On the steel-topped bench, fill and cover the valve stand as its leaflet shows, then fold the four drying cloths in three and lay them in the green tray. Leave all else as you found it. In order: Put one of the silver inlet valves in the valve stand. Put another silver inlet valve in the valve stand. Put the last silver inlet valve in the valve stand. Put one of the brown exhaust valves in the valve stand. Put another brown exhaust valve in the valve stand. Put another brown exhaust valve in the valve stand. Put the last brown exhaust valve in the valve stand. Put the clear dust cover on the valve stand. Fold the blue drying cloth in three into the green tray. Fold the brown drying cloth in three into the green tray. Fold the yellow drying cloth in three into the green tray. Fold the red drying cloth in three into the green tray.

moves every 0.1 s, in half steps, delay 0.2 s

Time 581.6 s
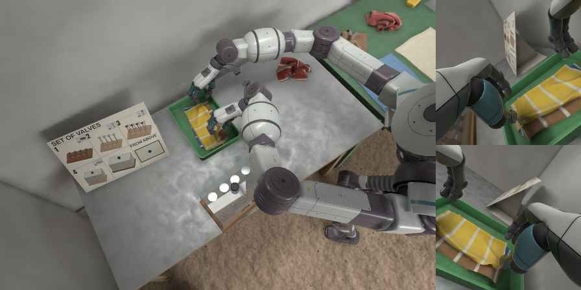C565 R462784449480597487417476449037t521529653i530587654m506587655e603751494 L483787407473596489589529535038t521471653i530413655m506413655e531713312

R542488531i500499500m500499500 L527492524500502497500t500498500i500502500m500501500
R554482542501504499500t501508498i500495499m500497499 L533490530t500493499i500505499m500503500
R562480548t500499500i500501500m500500499e561484538 L538488532500500497500t500501500i500501500m500501500e507490527
R567476549500504497500t500504499i500497499m500498499 L541488535501500496500t500501500e509490534
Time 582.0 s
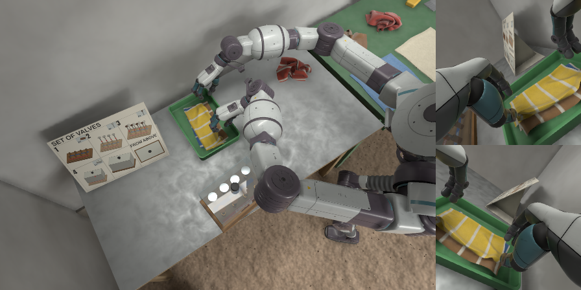C565 R469782455479597488417476450028t521534653i530583654m506582655e611751500 L487786411474596490590528535032t521468653i530416655m506415654e531713315

R568478551500504497500t499497501i500501500m500501500 L541486535501500496500t500504501e509492534
R568480551500504497500i500500501 L541488535501500496500e507498533
R567480549500504497500m500501501 L541486535e509494531
R568482551500504497500 L541488535501500496500e509496531
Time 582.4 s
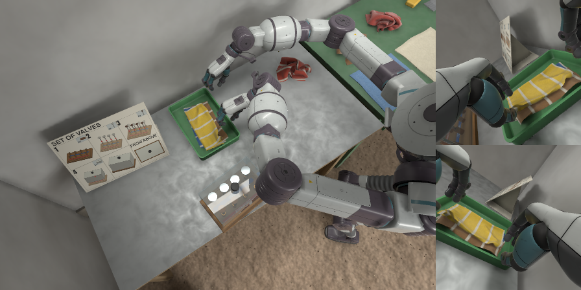C565 R482778465480597489415477452024t521536653i530581654m506581654e625748508 L495783418477597490590525535031t521468653i530416655m506416654e533712321

R569484549501506496500 L543488537501500496500e510494533
R569486549501508496500 L541488535501500496500
R568488548501508496500 L541490535501500496500
R569492549501510496500 L541494535501500496500
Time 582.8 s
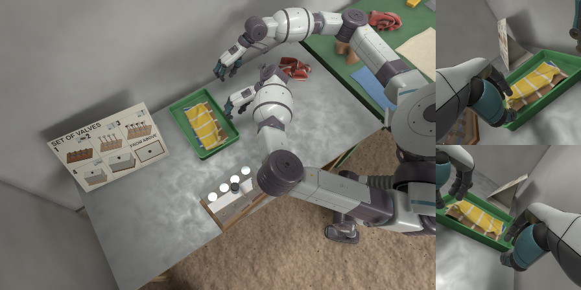C565 R496774475481598491413479455027t521535653i530582655m506582655e639746513 L503781425479597491591523535031t521468653i530416655m506416654e535711328

R571492551501510496500 L541494538503500497500
R571494551501512496500 L541494538503500497500e513498535
R571496548499512496500e575488513 L538496538503500494500e517486537
R571496548500512494500 L538498538503500494500e517488537
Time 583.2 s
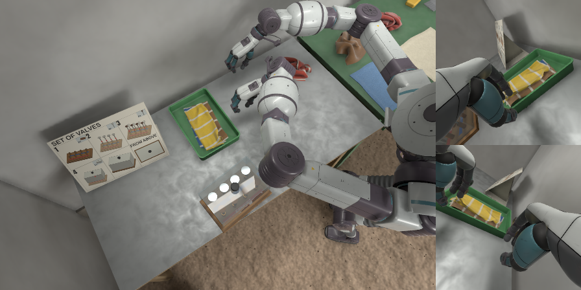C565 R510773485482598493410481461027t521535653i530582655m506582655e654745517 L512779432481598493591520536031t521468653i530416655m506416654e536711334

R569494549501512496500 L538498538504500496500e510508533
R571498548501512496500 L541502538504502496500
R569496549501512496500 L538504538504500496500
R571496548501512496500 L538504541504500496500
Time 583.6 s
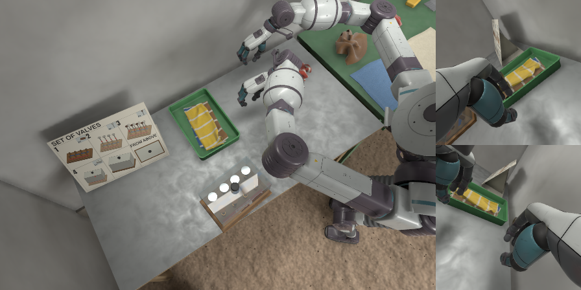C565 R525772495484599495406483469027t521535653i530582655m506582655e669743519 L520779440484599495592516536031t521468653i530416655m506416654e539712341

R572496549501514496500 L540504540504500496500
R572498549500514494500 L538504538504502496500
R571498548500514494500 L538504538504500496500
R571502545500516494500 L538508538503500494500e517504534
